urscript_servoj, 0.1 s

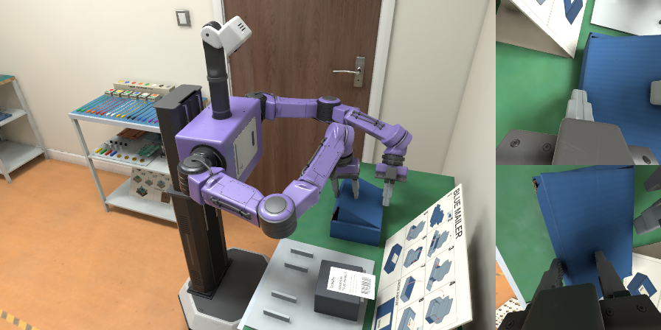R joints 86 23 103 102 -58 -124 30, 478 -16 896, 18 0 -98, 98 0 18, 51. L joints 85 24 98 69 -48 -85 -24, 603 12 866, 0 -54 -84, -100 0 0, 0. Torso joints 627. Base. Camera 568 -983 1641, -34 76 -55, 93 37 -7
servoj([1.5030, 0.3970, 1.8008, 1.7773, -1.0153, -2.1630, 0.5201]) # right
rq_move(116) # right
servoj([1.4770, 0.4169, 1.7183, 1.2050, -0.8413, -1.4873, -0.4122]) # left
rq_move(255) # left
set_torso([0.627])
set_base([0.000, 0.000, 0.0000])

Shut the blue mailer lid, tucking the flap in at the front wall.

servoj([1.4994, 0.3928, 1.8042, 1.7512, -1.0259, -2.1600, 0.4998]) # right
rq_move(120) # right
servoj([1.4753, 0.4131, 1.7178, 1.2008, -0.8404, -1.4874, -0.4136]) # left
